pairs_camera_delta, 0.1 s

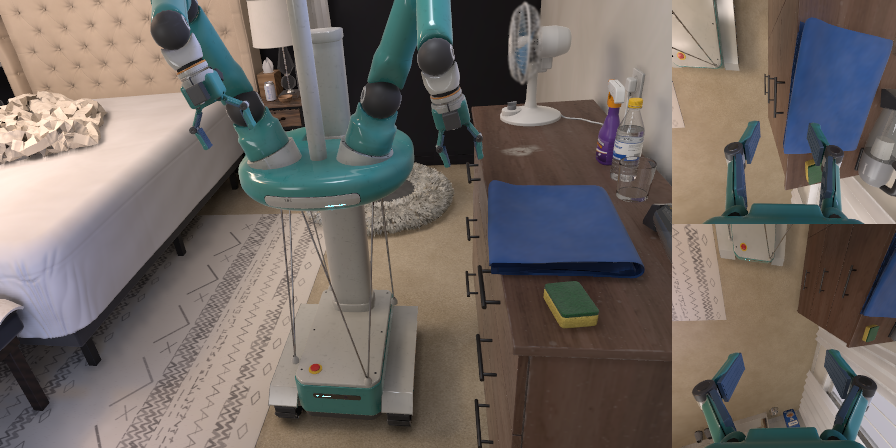R -219 -179 1053, 42 83 37, 90 -35 -25, 96. L 282 -150 1123, 36 79 50, 92 -22 -31, 60. Camera 1480, -12 -87 -48

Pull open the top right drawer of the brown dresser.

R: position x=-32 y=+35 z=+8 rotation rx=-2.8 ry=+1.7 rz=-7.6 | L: position x=-16 y=+47 z=+8 rotation rx=+0.7 ry=+2.2 rz=-5.2 grip=-11
